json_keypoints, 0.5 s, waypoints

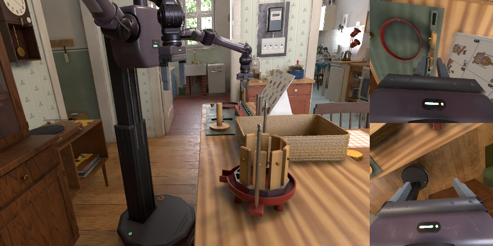R 392 -348 337, 0 0 -100, 0 -100 0, 110. L 440 655 137, 0 0 -100, 94 34 0, 28. Base. Camera 747 -1034 447, -41 86 -31, 91 41 -6
{"right": {"points": [392.7, -348.2, 457.2, 392.4, -283.5, 337.0, 392.4, -413.5, 337.3]}, "left": {"points": [439.9, 654.7, 256.8, 462.6, 663.1, 136.8, 417.4, 646.8, 136.7]}, "base": [0.0, 0.0, 0.000]}

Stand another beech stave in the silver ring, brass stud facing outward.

{"right": {"points": [392.3, -348.3, 457.2, 392.1, -283.5, 337.1, 392.0, -413.5, 337.4]}, "left": {"points": [439.1, 655.1, 249.5, 461.9, 663.6, 129.5, 416.7, 647.3, 129.4]}, "base": [0.0, 0.1, 0.000]}
